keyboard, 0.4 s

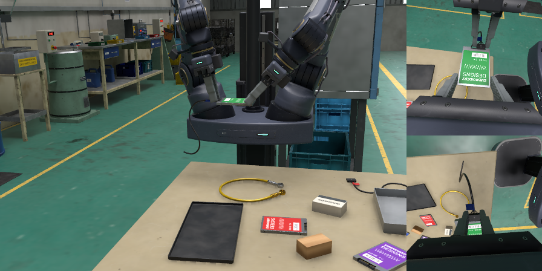R 25 233 1248, 23 97 -4, 24 -1 97, 23. L 126 232 1212, -65 74 16, 23 0 97, 69. Base. Camera 1249, -1 27 96, 100 3 0

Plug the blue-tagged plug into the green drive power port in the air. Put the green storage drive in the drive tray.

R> d4 z19 L> x10
